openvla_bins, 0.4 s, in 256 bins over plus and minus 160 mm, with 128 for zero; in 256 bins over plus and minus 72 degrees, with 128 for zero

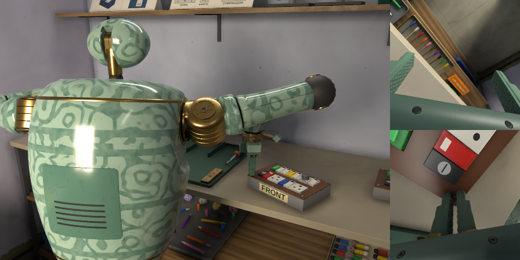R 205 149 1248, 2 95 31, -5 31 -95, 7. L -489 51 1372, 2 95 31, -98 8 -18, 110. Base. Camera 595, -2 -95 -31

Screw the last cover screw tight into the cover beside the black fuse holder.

128 128 127 130 215 157 0 128 128 128 128 128 128 255 128 128 128
